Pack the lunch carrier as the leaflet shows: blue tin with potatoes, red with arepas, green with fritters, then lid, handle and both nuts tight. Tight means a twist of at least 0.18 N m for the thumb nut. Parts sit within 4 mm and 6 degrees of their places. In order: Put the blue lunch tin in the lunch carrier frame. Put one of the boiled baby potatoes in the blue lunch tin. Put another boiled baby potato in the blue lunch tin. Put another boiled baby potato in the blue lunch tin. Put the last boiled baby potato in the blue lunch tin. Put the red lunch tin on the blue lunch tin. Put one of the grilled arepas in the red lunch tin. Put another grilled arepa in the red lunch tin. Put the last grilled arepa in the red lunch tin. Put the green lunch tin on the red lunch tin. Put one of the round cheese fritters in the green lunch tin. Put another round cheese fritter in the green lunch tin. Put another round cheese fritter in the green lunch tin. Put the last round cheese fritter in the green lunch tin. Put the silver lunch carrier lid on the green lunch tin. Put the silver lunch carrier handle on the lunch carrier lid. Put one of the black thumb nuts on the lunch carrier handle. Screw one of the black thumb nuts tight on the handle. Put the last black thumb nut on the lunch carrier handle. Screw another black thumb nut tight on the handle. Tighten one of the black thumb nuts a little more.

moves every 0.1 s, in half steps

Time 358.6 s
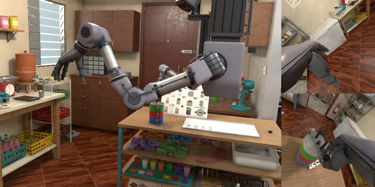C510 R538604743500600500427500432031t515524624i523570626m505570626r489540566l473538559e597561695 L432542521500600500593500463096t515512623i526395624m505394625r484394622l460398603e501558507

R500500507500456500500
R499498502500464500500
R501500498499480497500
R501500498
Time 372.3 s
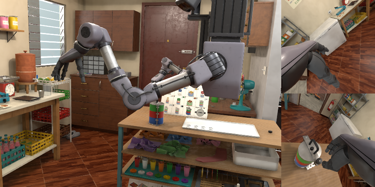C510 R538588744500600500417500444031t515523624i523570625m505570625r489540566l473537559e604559698 L432542521500600500593500463096t515512623i526395624m505394625r484394622l460398603e501558507

hold
B499499499
B495497497
B488492493
B480487488
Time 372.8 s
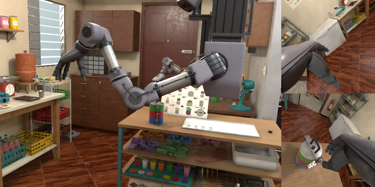C510 R542588745500600500417500445031t515524624i523570625m505570625r489540566l473537559e607559699 L434542523500600500593500463096t515512623i526395624m505394625r484394622l460398603e503558508

B473482483
B467478479
B461473476
B455470473
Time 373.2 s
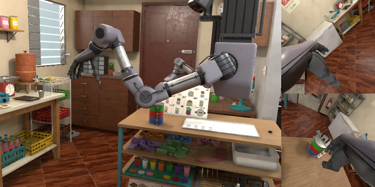C510 R569588752500600500414500450031t515524624i523570625m505570625r489540566l473537559e631559702 L448542537500600500590500457096t515512623i526395624m505394625r484394622l460398603e516558518

B450468471
B446466468
B443463465
B440461463
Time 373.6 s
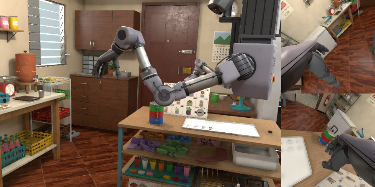C510 R612588759500600500409500458031t515524624i523570625m505570625r489540566l473537559e669559704 L471542556500600500586500449096t515512623i526395624m505394625r484394622l460398603e537558532

B438460463
B439461463
B440461463
B441462464
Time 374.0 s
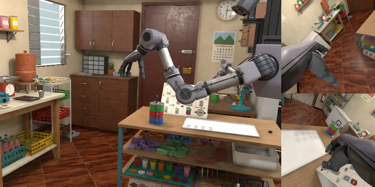C510 R663588763500600500405500468031t515524624i523570625m505570625r489540566l473537559e714559702 L502542577500600500580500440096t515512623i526395624m505394625r484394622l460398603e564558545

B444463466
B446465468
B450467470
B455471473
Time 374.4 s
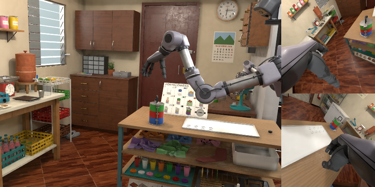C510 R708588762500600500403500477031t515524624i523570625m505570625r489540566l473537559e753559696 L530542592500600500574500433096t515512623i526395624m505394625r484394622l460398603e589558554

B461474476
B468479480
B475483484
B481487488
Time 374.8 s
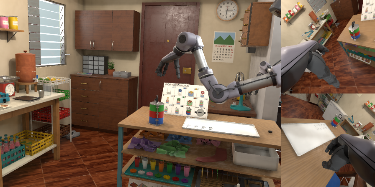C510 R737588759500600500401500483031t515524624i523570625m505570625r489540566l473537559e778559691 L548542600500600500570500428096t515512623i526395624m505394625r484394622l460398603e605558559

B489492493
hold
hold
R498502496t500499500i500501500m500501500 B500500500
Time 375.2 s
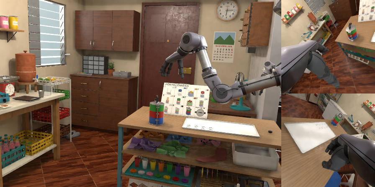C510 R743588758500600500401500485031t515524624i523570625m505570625r489540566l473537559e783559689 L552542602500600500569500427096t515512623i526395624m505394625r484394622l460398603e609558560

R503516478500496500500t500497500i500503500m500503500
R506534456500492500500
R505554433500486500500
R506564417500484500500
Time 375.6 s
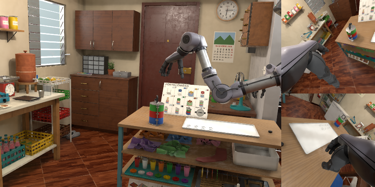C510 R743595750500600500402500479036t515521624i523573625m505573625r489540566l473537559e793563684 L552542602500600500569500427096t515512623i526395624m505394625r484394622l460398603e609558560

R508568411499482502500
R508568406499482502500
R507570408499482502500
R507570408499482502500
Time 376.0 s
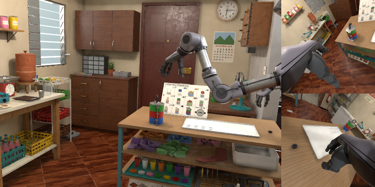C510 R745609732501600501406501467037t515521624i523573625m505573625r489540566l473537559e810562675 L552542602500600500569500427096t515512623i526395624m505394625r484394622l460398603e609558560

R507570408499482502500
R507568408499482502500
R506566410499482502500
R506568410500482500500
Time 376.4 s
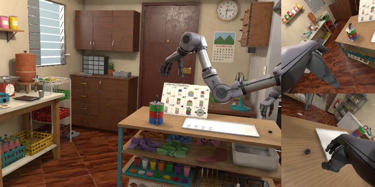C510 R746623712500600500411500455037t515521624i523573625m505573625r489540566l473537559e820559668 L552542602500600500569500427096t515512623i526395624m505394625r484394622l460398603e609558560

R506566417500484500500
R506566424500486500500
R505558450500490500500
R502546479
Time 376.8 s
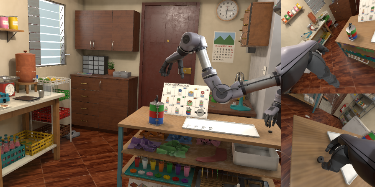C510 R747637697500600501416500446037t515521624i523573625m505573625r489540566l473537559e823565660 L552542602500600500569500427096t515512623i526395624m505394625r484394622l460398603e609558560

R501526496
hold
hold
hold
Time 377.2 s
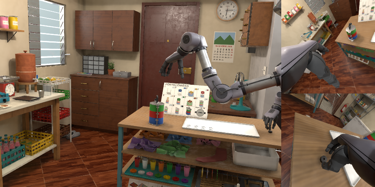C510 R747640697500600501416500446037t515521624i523573625m505573625r489540566l473537559e822569658 L552542602500600500569500427096t515512623i526395624m505394625r484394622l460398603e609558560

hold
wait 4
R499514502497500501500
R501528503
R501532503
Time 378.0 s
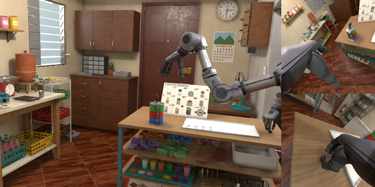C510 R747643697500600499416499446037t515521624i523573625m505573625r489540566l473537559e820573657 L552542602500600500569500427096t515512623i526395624m505394625r484394622l460398603e609558560

R501526503
R499514502
hold
hold
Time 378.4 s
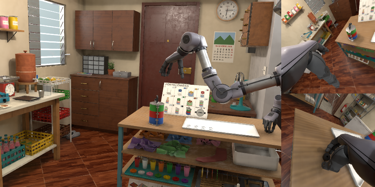C510 R747646697500600499416499446037t515521624i523573625m505573625r489540566l473537559e817577655 L552542602500600500569500427096t515512623i526395624m505394625r484394622l460398603e609558560

hold
Rt500502500i500499500m500498500
Rt500505500i500495500m500495500
Rt500508500i499492500m500492500
Rt500510500i499490500m500493500
Rt500505500i500495500m500495500
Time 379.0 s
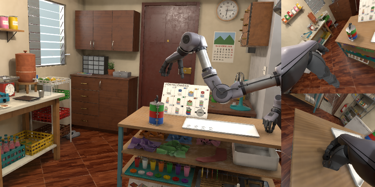C510 R747646697500600499416500446022t515528624i522565625m505565625r489540566l473537559e817576655 L552542602500600500569500427096t515512623i526395624m505394625r484394622l460398603e609558560

Rt500498500i500499500m500499500
Rt501510497i500494498m500495498r500500499l500500499
Rt503523492i499488496m500490495r500500497l500500497
R500498500t503530488i499485494m500487493
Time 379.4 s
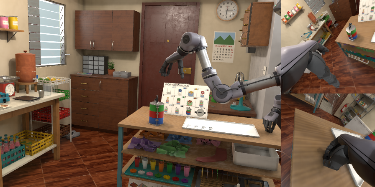C510 R747646697500600499416500446018t515530624i522564625m505562624r489540564l473537558e817576655 L552542602500600500569500427096t515512623i526395624m505394625r484394622l460398603e609558560

R500478500t503525491i499486495m500490495r500500497l500500497
R502456501t502519494i499488496m500492497r500500497l500500498
R502452501t503519494l500500498
R500460500t503519494i499489497r500500497l500501498
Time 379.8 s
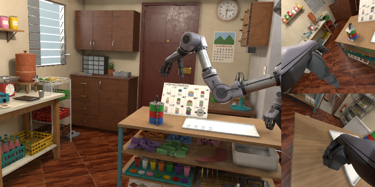C510 R748639697500600500416500446017t514530624i522564625m505562624r489540561l473537555e821569659 L552542602500600500569500427096t515512623i526395624m505394625r484394622l460398603e609558560

R499478497t503518494l500501498
Rm500493498r500501497l500501498
Rt502517495l500501498
Rt502516495i499489497
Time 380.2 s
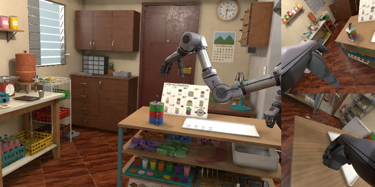C510 R747636697500600499416500446018t515530624i522564625m505562625r488541557l473539552e823565661 L552542602500600500569500427096t515512623i526395624m505394625r484394622l460398603e609558560

Rr500501499l500501499
Rt502515495i499490497m500494497l500501499
Rt502514496m500494498r500501499 B501500503
Rr500501499 B505499510
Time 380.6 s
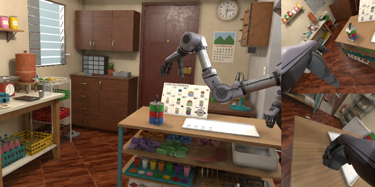C510 R747636697500600499416500446018t515530624i522564625m505562625r488542556l472540551e823565661 L552542601500600500569500428096t515512623i526395624m505394625r484394622l460398603e609558559

B510497521
B515496533
R499498502 B520495543
B525494553
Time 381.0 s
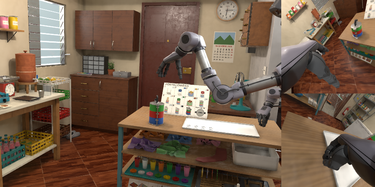C510 R733637703500600499421500438018t515530624i522564625m505562625r488543556l472540551e811565674 L547542591500600500575500434096t515512623i526395624m505394625r484394622l460398603e607558554

B529494561
B533493570
B535493575
B537493579
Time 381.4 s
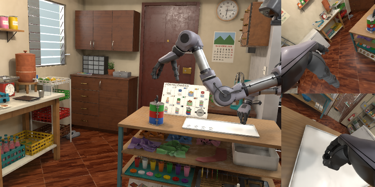C510 R699636712500600499435500424018t515530624i522564625m505562625r488543555l472540551e781565698 L538542566500600500586500450096t515512623i526395624m505394625r484394622l460398603e604558541

Ri499491497m500495498 B538493581
B538492582
B538492582
B536493577
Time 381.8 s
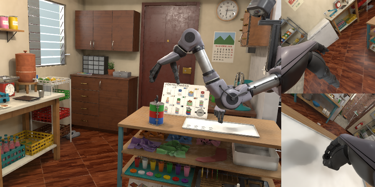C510 R656636714500600500454500411018t515530624i522564625m505562625r488543555l472540551e740565720 L535542534500600500596500472096t515512623i526395624m505394625r484394622l460398603e605558525

B534493574
B532493570
B528494560
B525495552
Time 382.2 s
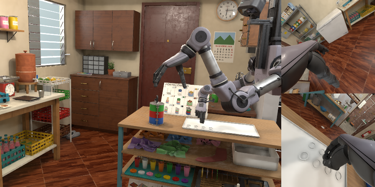C510 R620636707501600500473500404018t515530624i522564625m505562625r488543555l472540551e701565730 L538542506500600500600500492096t515512623i526395624m505394625r484394622l460398603e608558512

B519495542
B515496532
B509497520
B504499509
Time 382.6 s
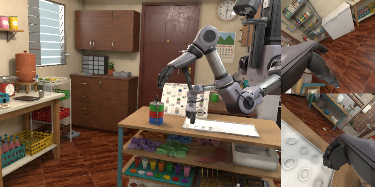C510 R603636701500600500483500401018t515530624i522564625m505562625r488543555l472540551e681565732 L541542493500600500600500501096t515512623i526395624m505394625r484394622l460398603e611558506

hold
hold
hold
hold
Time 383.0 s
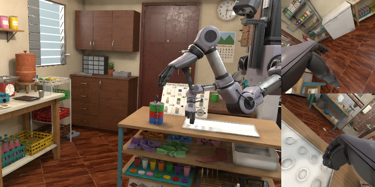C510 R603636701500600500483500401018t515530624i522564625m505562625r488543555l472540551e681565732 L542542493500600500600500502096t515512623i526395624m505394625r484394622l460398603e611558506

hold
R476482503500504500500
R452464506500508500500
R428448509500512500500
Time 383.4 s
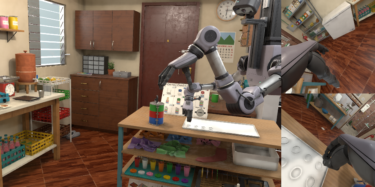C510 R597631702500600499480499402018t515530624i522564625m505562625r488543555l472540551e678566732 L542542493500600500600500502096t515512623i526395624m505394625r484394622l460398603e611558506

R417440511500512500500
R409434513500514500500
R406430513502516501500t503517495i499490497m500493497
R404430512502516501500t503520494i499488497m500492497
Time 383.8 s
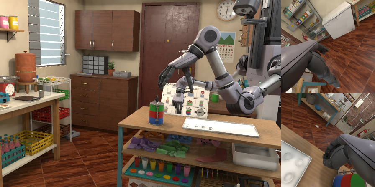C510 R578617705500600500469500405018t515530624i522564625m505562625r488543555l472540551e664573726 L542542493500600500600500502096t515512623i526395624m505394625r484394622l460398603e611558506

R407432512500514500500t503522493i499487496m500491496
R407432512500514500500
R409432513502514501500t502520493m500492496
R407432512502516501500t502519494
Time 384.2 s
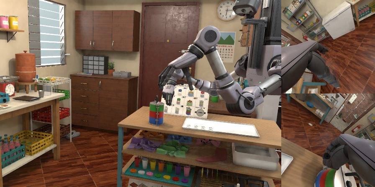C510 R558603708500600499460499408017t515530624i522564626m505561625r488543555l472540551e644576717 L542542493500600500600500502096t515512623i526395624m505394625r484394622l460398603e611558506

R406434510503516499500
R407448512503514499500
R417468511502512501500i499488496m500493498
R449502507502508501500
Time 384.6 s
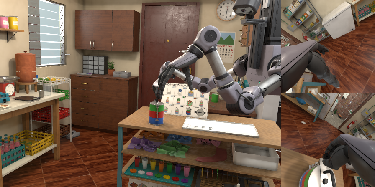C510 R541594710500600499451499413017t515530624i522564625m505562625r488543555l472540551e623569706 L542542493500600500600500502096t515512623i526395624m505394625r484394622l460398603e611558506

R479528502
R499530502
Rt502515496i499490497m500495498
Rt502512497i499492497m500496498
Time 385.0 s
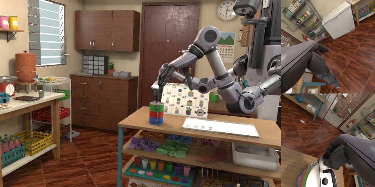C510 R540598710500600500450500413018t515530624i522564625m505562625r488543555l472540551e621569704 L542542493500600500600500502096t515512623i526395624m505394625r484394622l460398603e611558506

hold
hold
Rt502513496
hold
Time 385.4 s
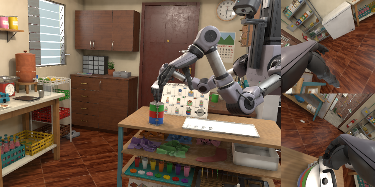C510 R540598710500600500450500413018t515529624i522564625m505562625r488543555l472540551e621569704 L542542493500600500600500502096t515512623i526395624m505394625r484394622l460398603e611558506

Rt502514496i499491498
Rt502515495m500495498
Ri499490497
hold
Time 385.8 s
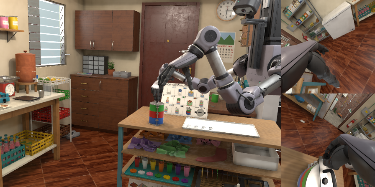C510 R540598710500600500450500413018t515530624i522564625m505562625r488543555l472540551e621569704 L542542493500600500600500502096t515512623i526395624m505394625r484394622l460398603e611558506

hold
R497506501
R496510502498500499500
R497512501
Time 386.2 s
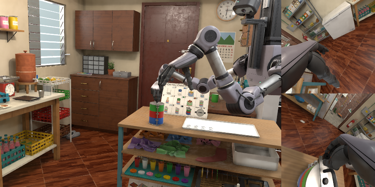C510 R539599710500600499450500413018t515530624i522564625m505562625r488543555l472540551e620569703 L542542493500600500600500502096t515512623i526395624m505394625r484394622l460398603e611558506

R499510502
R500510500
R500510500
hold
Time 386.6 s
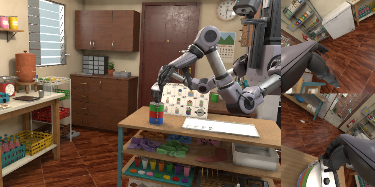C510 R539602710501600499450500413018t515530624i522564625m505562625r488543555l472540551e620569703 L542542493500600500600500502096t515512623i526395624m505394625r484394622l460398603e611558506

hold
hold
R500504500
R500510500
R500510500
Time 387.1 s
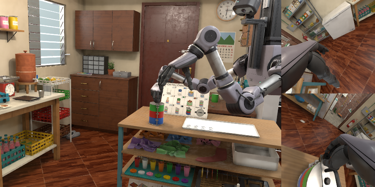C510 R539602711500600499450500413018t515530624i522564625m505562625r488543555l472540551e621569703 L542542493500600500600500502096t515512623i526395624m505394625r484394622l460398603e611558506

R500508500500506500500
R500504500500534500500
R500502500501564498500t501517495i499490497m500495498
R502502501500580500500t501520494i499488497m500494498
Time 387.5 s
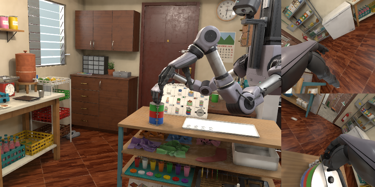C510 R539603711501600500432500427018t515530624i522564625m505561625r488543555l472540551e626574704 L542542493500600500600500502096t515512623i526395624m505394625r484394622l460398603e611558506

R500502500500576500500t502522493i499487496m500492497
R500502500499548502500t503523492
R500502500499520502500t503522492
R500502500t504521493i499488496m500493497
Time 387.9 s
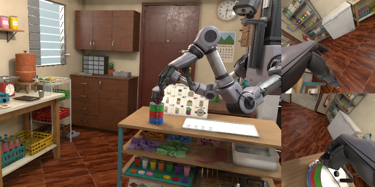C510 R539603711500600499410499456017t514530624i522563625m505561625r488543555l472540551e634580705 L542542493500600500600500502096t515512623i526395624m505394625r484394622l460398603e611558506

Rt504520493
Rt503515496i499491497m500495498
Rt501505499i500497499m500498499
Rt499500500i500501500m500501500
Rt499500500
Rt500500499i500501500m500501500
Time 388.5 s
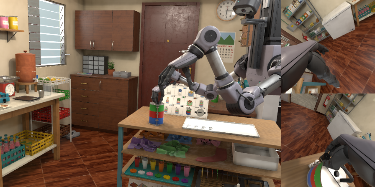C510 R539603711500600499410499456021t514528624i522565625m505562625r488543555l472540551e634580705 L542542493500600500600500502096t515512623i526395624m505394625r484394622l460398603e611558506

Rt500500499i500501500m500501500
Rt500498500i500503500m500503500
Rt500495500i500505500m500507500r500499503l500499502
Rt501495501r500499505l500499504
Rt501498500i500502500r500499505l500499505
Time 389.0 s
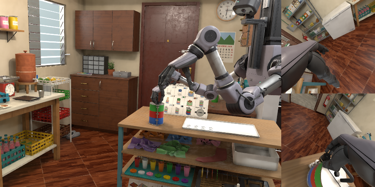C510 R539604710500600499410499456030t514524624i523570625m505569625r488542558l472539553e634580705 L542542493500600500600500502096t515512623i526395624m505394625r484394622l460398603e611558506

R500500500502494501500r500499506l500499505
R502498497510464507500r500499505l500499504
R505496496516432511500r500499504l500499503
R507496497519414515500t500500501
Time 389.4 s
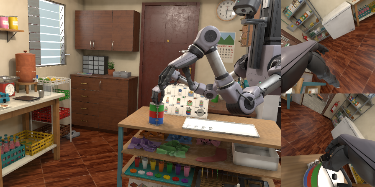C510 R540603710495600505424499436031t515524624i523570625m505570625r489540565l473538558e633579706 L542542493500600500600500502096t515512623i526395624m505394625r484394622l460398603e611558506

R506496499516410519500
R506498502511408522500
R504500505507416522500
R502500504503446514500
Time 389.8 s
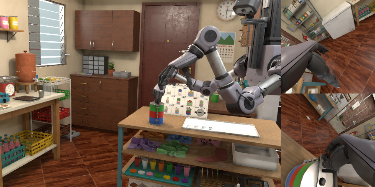C510 R540603710477597505477500403031t515524625i523570625m505570625r489540566l473538559e627573706 L542542493500600500600500502096t515512623i526395624m505394625r484394622l460398603e611558506

R500500500501478506500
hold
hold
hold
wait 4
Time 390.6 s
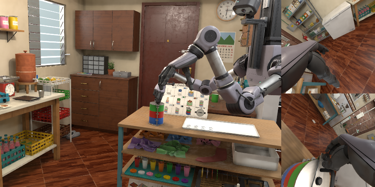C510 R540603710474597503487500401031t515524625i523570625m505570625r489540566l473538559e626572706 L542542493500600500600500502096t515512623i526395624m505394625r484394622l460398603e611558506

R502500501500502500500t500505500i500496500m500497501
Rt500506500i499495500m500494501
R500500500500504500500t500506500i499495500m500495500
Rt500506500i499494500m500494500
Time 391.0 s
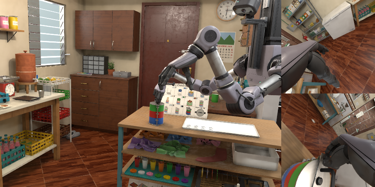C510 R540603710474597504485500401022t515529625i522566626m505566626r489540566l473538559e626572706 L542542493500600500600500502096t515512623i526395624m505394625r484394622l460398603e611558506

R500500500500504500500t501506498i500497499m500496498
R500500500500510500500t502516495i499493498m500492497r500500498l500500498
R498500499501550498500t503524491i499489496m500489495r500500497
R499500494501592498500t502521493m500490496r500500497l500500497
